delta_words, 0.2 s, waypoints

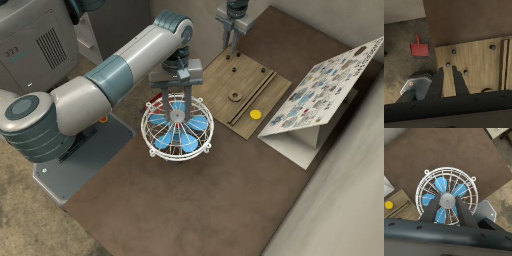R -19 734 454, 3 97 -25, -99 0 -13, 42. L 168 883 853, 0 100 0, 78 0 -63, 24. Base. Camera 952, 3 87 49, 100 -3 0

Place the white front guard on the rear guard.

R left 2 down 2 away 11 tipaway 1 cw 1 close 10 L near 1 B500500500
